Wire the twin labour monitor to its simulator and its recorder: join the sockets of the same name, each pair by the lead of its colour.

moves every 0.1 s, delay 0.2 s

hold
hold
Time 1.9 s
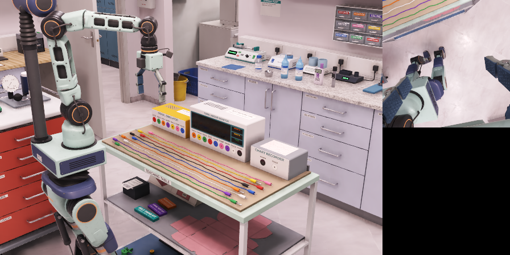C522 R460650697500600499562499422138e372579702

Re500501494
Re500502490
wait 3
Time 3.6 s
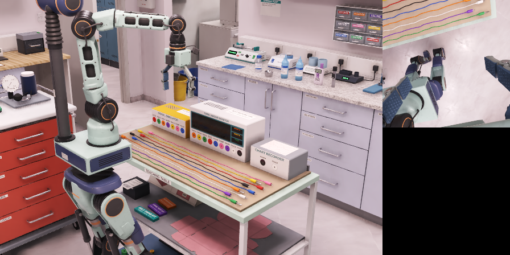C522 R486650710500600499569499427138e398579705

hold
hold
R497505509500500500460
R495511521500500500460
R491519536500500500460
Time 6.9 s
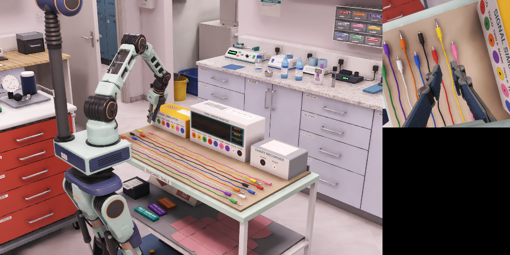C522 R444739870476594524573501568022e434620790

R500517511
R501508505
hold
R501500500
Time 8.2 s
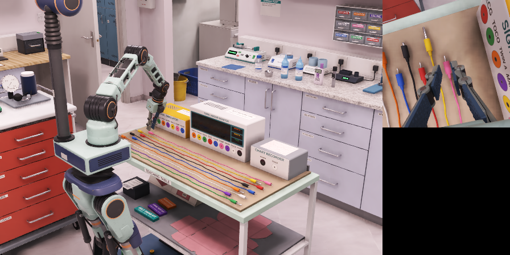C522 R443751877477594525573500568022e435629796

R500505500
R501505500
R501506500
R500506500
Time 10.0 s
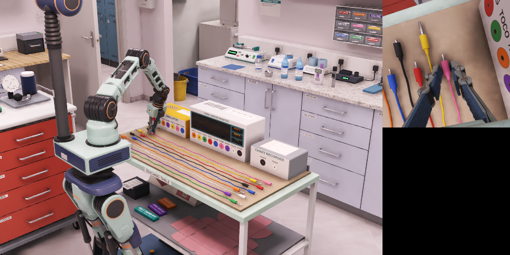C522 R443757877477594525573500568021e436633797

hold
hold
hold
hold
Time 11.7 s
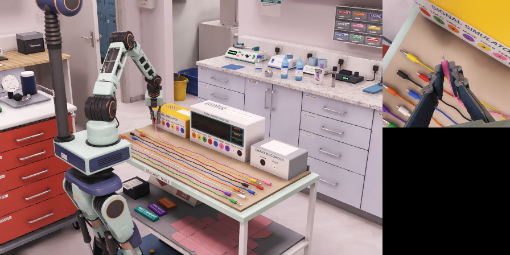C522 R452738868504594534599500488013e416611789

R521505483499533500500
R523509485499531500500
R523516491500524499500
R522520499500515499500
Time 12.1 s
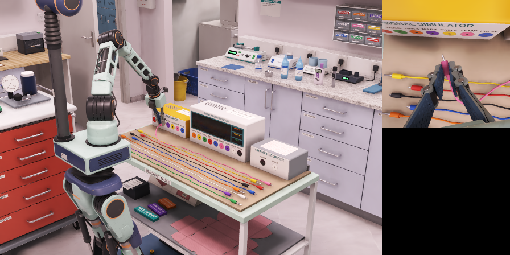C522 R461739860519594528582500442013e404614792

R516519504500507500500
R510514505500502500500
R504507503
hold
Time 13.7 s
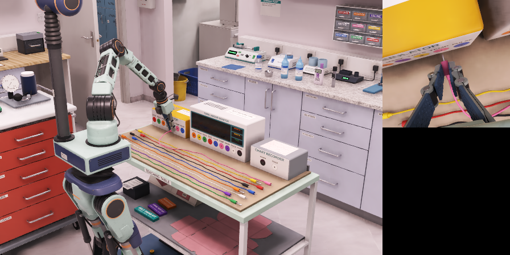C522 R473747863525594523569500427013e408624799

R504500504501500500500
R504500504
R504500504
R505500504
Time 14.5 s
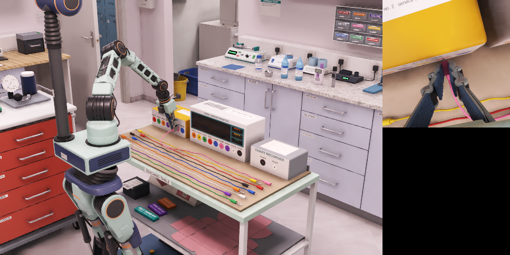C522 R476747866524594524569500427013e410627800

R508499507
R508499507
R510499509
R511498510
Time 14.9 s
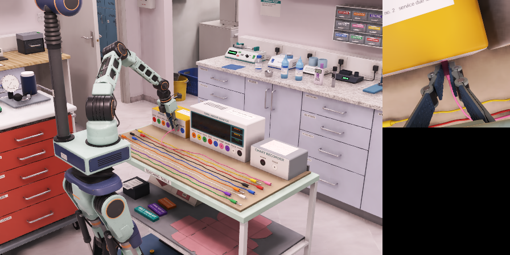C522 R477747866524594523569500427013e411628801

R501501501500500500500
R501500501502500498500
hold
hold
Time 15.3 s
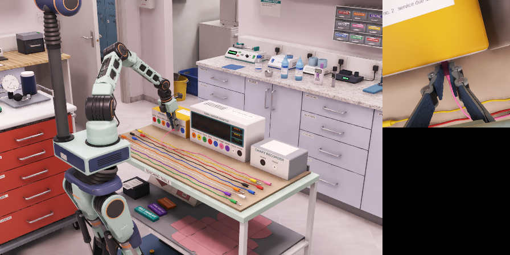C522 R477747867523595522569500428013e411627801

R502500501
hold
hold
R501499500501501498500
R500499499
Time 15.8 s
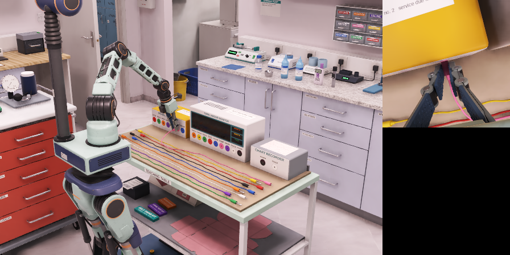C522 R477747866524594523569500428013e411627800

hold
R500499499
hold
R500499499500500500500
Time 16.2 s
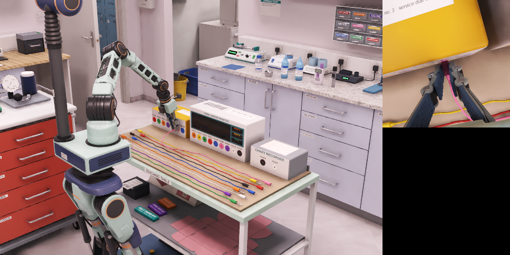C522 R477747866525594524569500427013e410627800

hold
R500499499500500500510
R500499499500500500509
hold
R499500500
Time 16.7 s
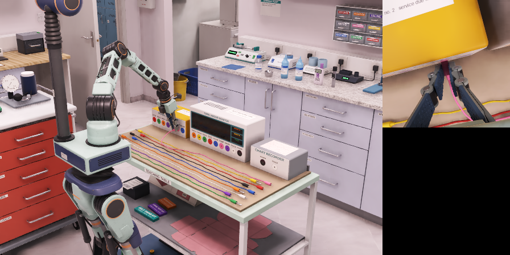C522 R477747866525594524569500427017e410627800

R498499500
R496492496
R495483490
R504478475
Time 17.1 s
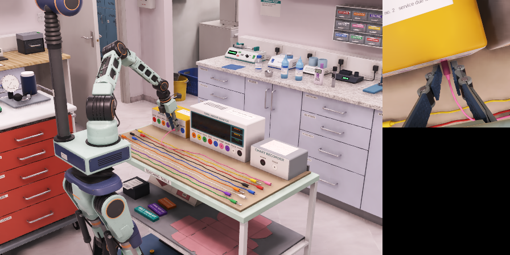C522 R476747866525594524569500427022e409625799

R517478459500501500500
R531486450500506500500
R537494449500512500500
R541499450499516500500e515493492
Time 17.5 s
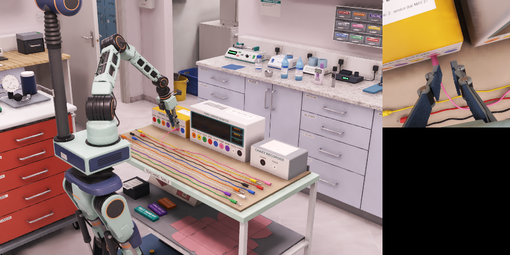C522 R480738853526594524568500426022e413613791

R542500450499518501500e514498496
R542500450499519501500e515501498
R542501450499520500500e515503499
R543501449500522500500e515506501
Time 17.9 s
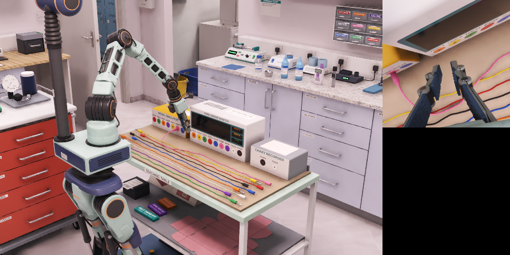C522 R498737831530594517548501412022e421611788

R542501450500523500500e516509503
R542500450499524500500
R542500450499524500500
R543500449499525500500
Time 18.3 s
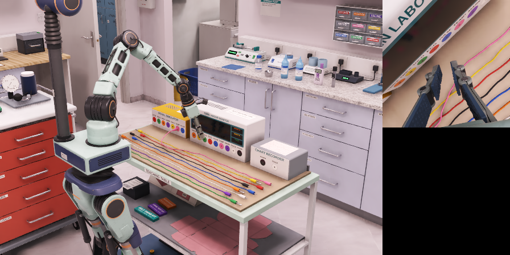C522 R516737809534594506517501401022e428614789

R542500450500524499500
R542501450500524499500
R542500450500524500500e530526501
R542500450499523500500
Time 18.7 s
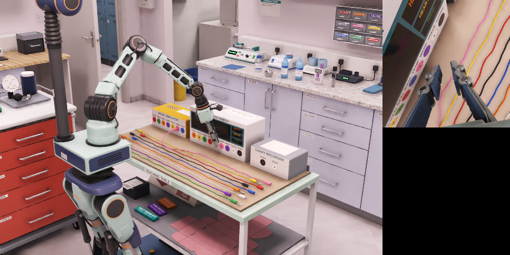C522 R536737784533594492476500403022e440622789

R542500450499522500500
R543500449500521499500
R543500449500519499500
R542500450500517499500e540526478
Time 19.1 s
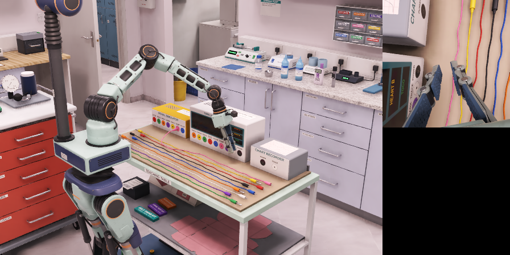C522 R552737765529594482448500414022e455634786

R541501451500515500500e540528473
R541505450500511500500e541528466
R540511452500506499500
R532518462
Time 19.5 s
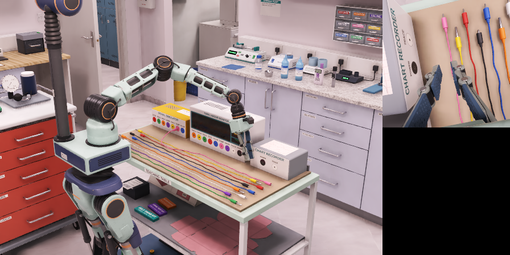C522 R570738743523594475429499430022e474646774

R523524473
R514523485500500499500
R507518493
R503509497
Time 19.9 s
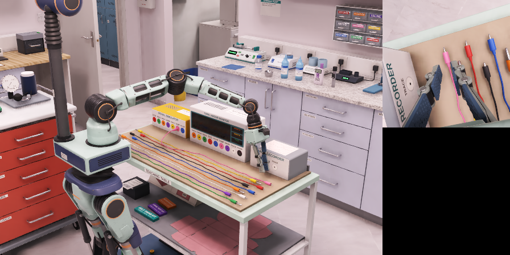C522 R582746728522594475426499433022e484656761

hold
R500500500
hold
hold
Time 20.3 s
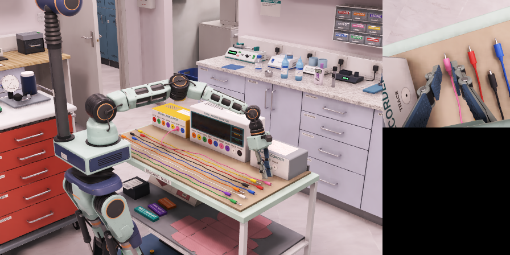C522 R583750727523594474426500433022e485657761

R500502499
R501504498500499500500
R501505497
R501505498500499499500
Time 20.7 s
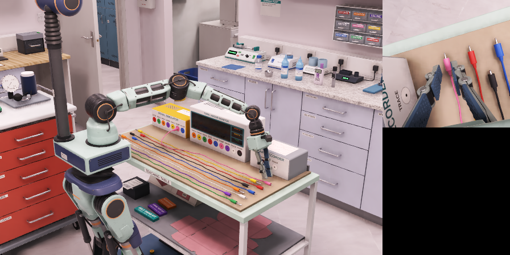C522 R583750726523594474426500433022e485658760

R501505498
R500505499
R500506499
R500506500
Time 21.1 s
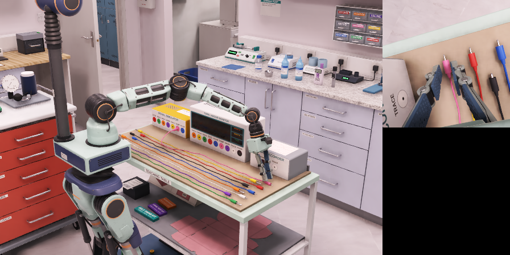C522 R584752725524594475427500432022e485659760

R500506501
R500506501
R500506500
R500505499
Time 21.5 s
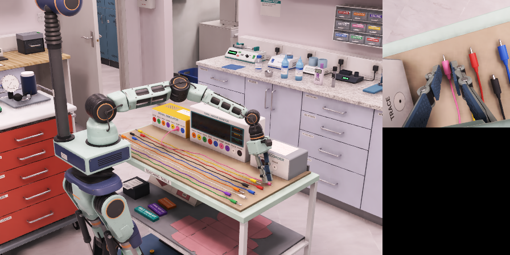C522 R584755726524594475427500432022e485660760

R500505500
R500506500
R500500500
hold
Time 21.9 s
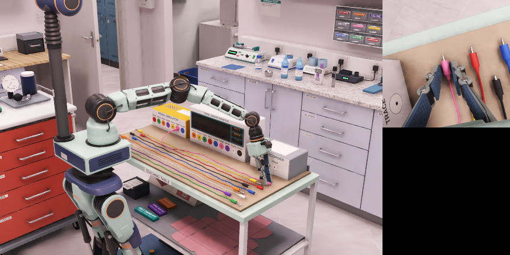C522 R584757725524594475427500432022e485661760

hold
hold
hold
hold
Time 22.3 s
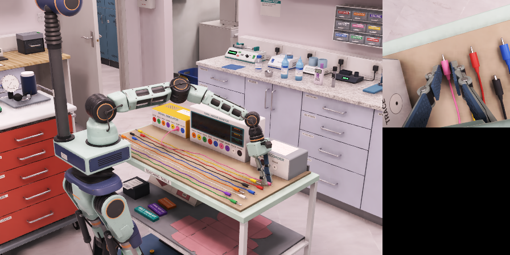C522 R584757725524594475427500432022e485661760

R501500500500500500478
hold
R500500500
hold
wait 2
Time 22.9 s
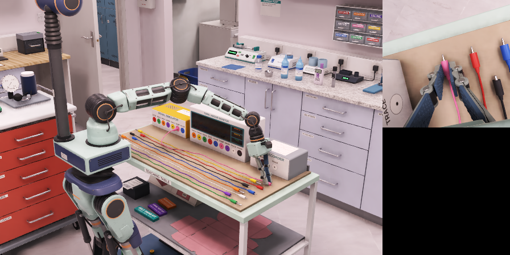C522 R584757725524594475427500432013e485661760

hold
hold
R500490500
R499478501501499500500
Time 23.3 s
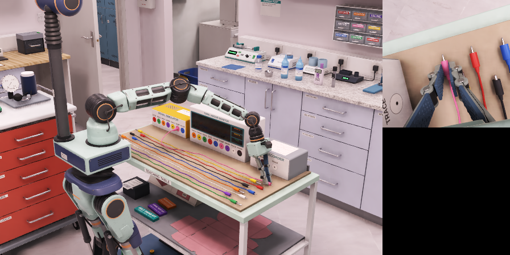C522 R584757726524594475427500432013e485661760

R493464508501495500500
R485458516500489501500
R474464529499481501500
R465479538499474501500e466452525
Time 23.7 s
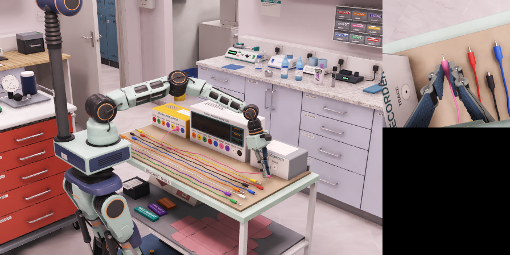C522 R581743729526594478433501426013e481648764

R463491541500471500500e468455517
R464497540500470500500
R466500538500469501500
R468500537500469501500
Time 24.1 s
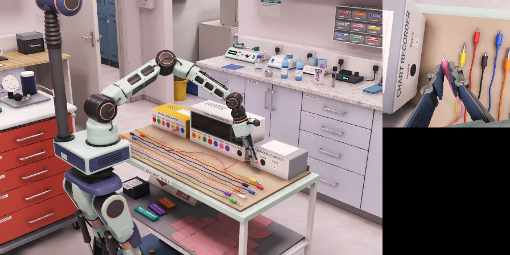C522 R564737748534594491474501403013e468628771

R468499536500469501500
R468499536500469500500
R467500537500469500500
R466500538500469501500
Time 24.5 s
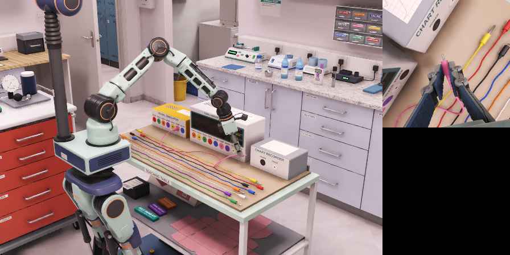C522 R550737764535594507520500402013e461613764

R463500541500469501500
R462501543500471500500e493488490
R463504546500476500500e492494500
R467509547500483501500e493500509
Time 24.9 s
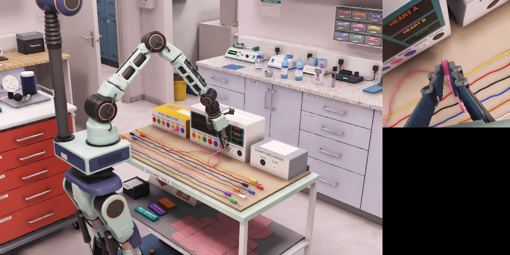C522 R536737779529594519556500417013e458605757

R480516540500491501500e499509515
R493521530e506516517
R502519518e508515512
R506513509e508512506
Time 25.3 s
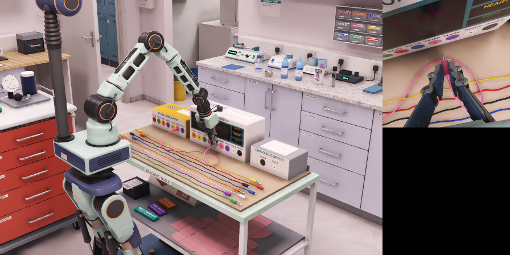C522 R527744796524594523569500428013e457609763

R505506504
R502502501
R500500500
hold
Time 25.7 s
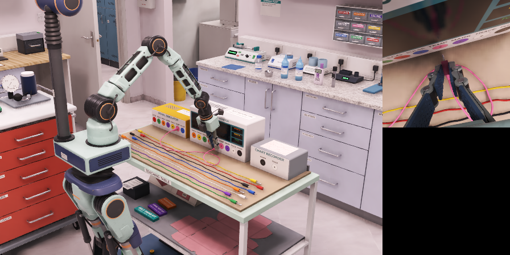C522 R529747799525594523569500427013e459612765

hold
R501500502
R503500504
R504500504
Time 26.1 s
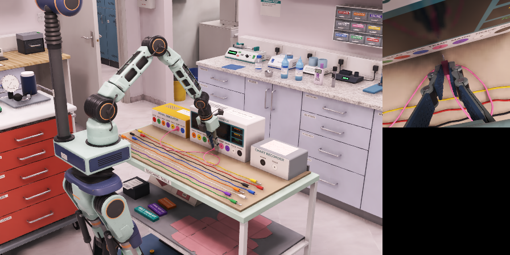C522 R529747799525594524569500427013e459612765

R504500504
R504500504
R504500504500501500500
R504500504
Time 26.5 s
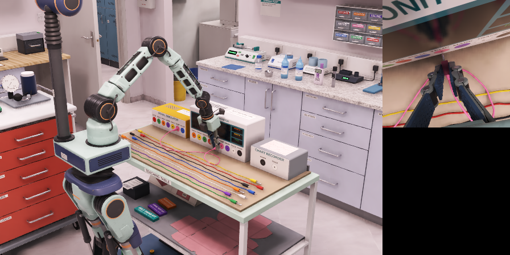C522 R531747801525594524569500427013e459614767

R504500504
R504500504
R505500504
R506500505
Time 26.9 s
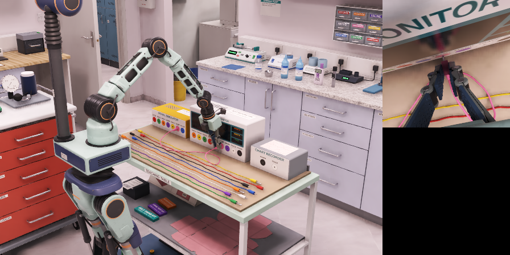C522 R532747802524594523568500427013e459615769

R507500506
R506499506
R508499507
R509499508
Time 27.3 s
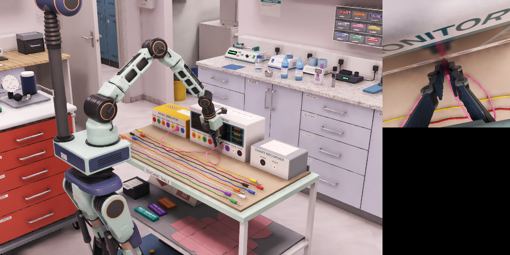C522 R533747803524594523568500427013e459616770

R510499510
R512499511
R500501500501500499500
hold
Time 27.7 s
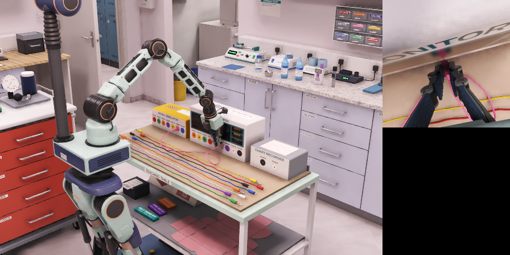C522 R534747804523595522568500427013e459618771

hold
hold
hold
hold
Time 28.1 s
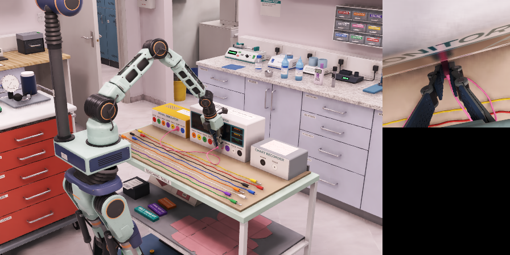C522 R534747804524594523568500427013e460616770

R497499498500500499500
R496499497
hold
hold
R499499500500500500500
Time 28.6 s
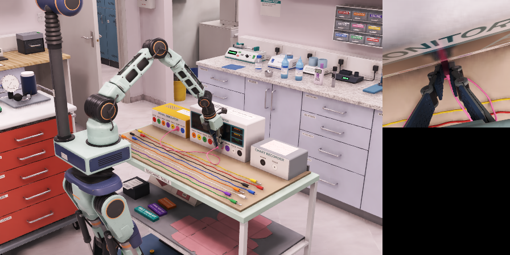C522 R534747804526594523568499427013e459616769

hold
hold
hold
R500500500
hold
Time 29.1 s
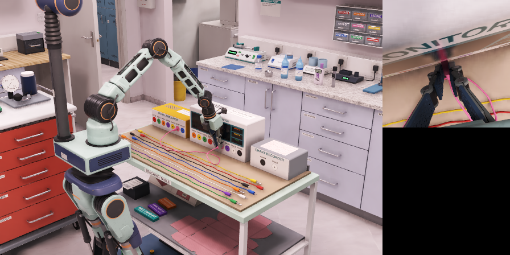C522 R534747804526594523568499427013e459616770

hold
hold
R500500500500500500510
R500500500500500500509
hold
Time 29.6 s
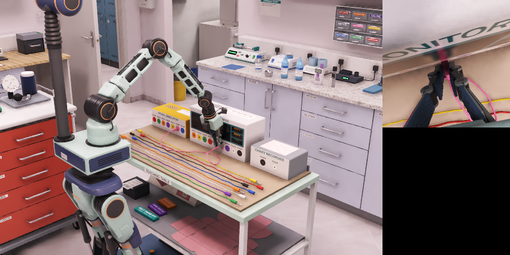C522 R534747804526594523568499427015e459616770

hold
R499498499
R493490494500500501500
R484482493500499501500
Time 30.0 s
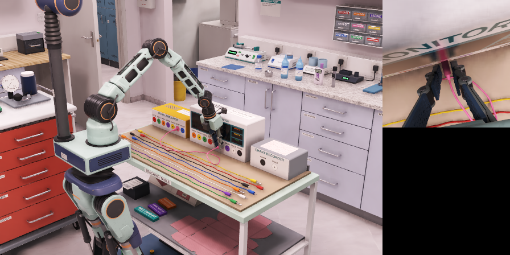C522 R534747804526594523568499427022e459616769

R469478504500497500500
R456480519500494500500
R449488531500488500500
R448496537500481501500
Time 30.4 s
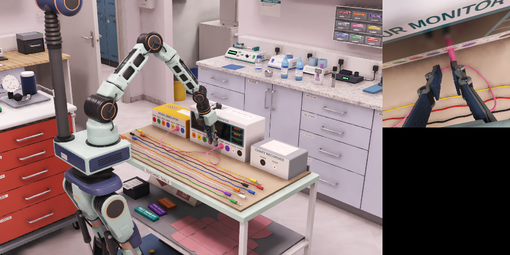C522 R522739806524594525571500430022e451606767

R449501541499476501500
R450501543500473500500e489499507
R449501542500471500500e492501507
R448501541500470501500e495502507
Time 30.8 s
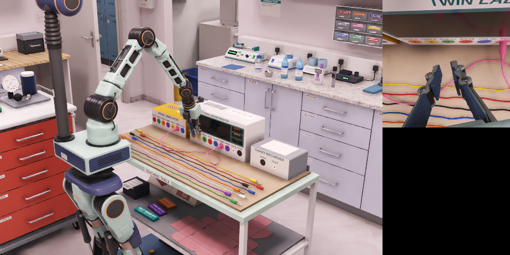C522 R500738823515594531590500457022e444603769

R449501541500469501500e496505510
R450501542500469500500
R449501542500469500500
R449501541500469501500
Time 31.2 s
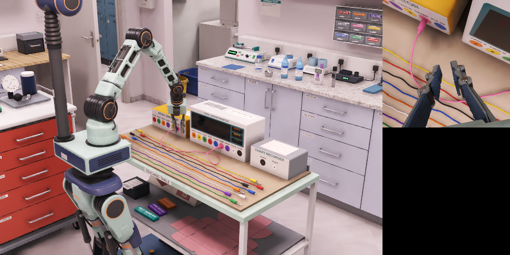C522 R478738841500594533600500502022e441605773

R449501541501470501500
R450501541501472500500
R449501541500474500500
R450503541500477500500e484522526
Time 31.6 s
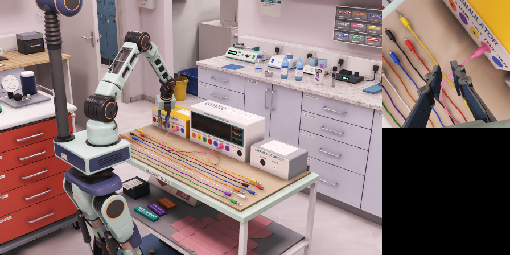C522 R456739859485594530589500545022e438611782

R451508540501483501500e482524527
R455513536501488501500
R465520529
R476525520
